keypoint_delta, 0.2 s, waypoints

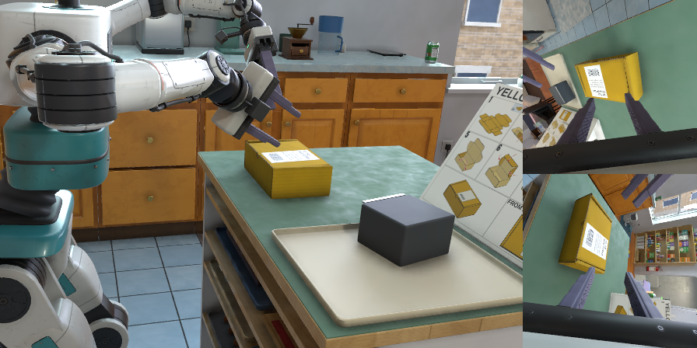R 59 264 1090, 54 47 69, 52 -84 16, 60. L 44 261 1354, 30 78 -56, -15 61 78, 60. Base. Camera 433, 2 32 95, 100 -6 0

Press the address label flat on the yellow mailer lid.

R503493490501500499501500499 L482488522498500500498500500 B500500500
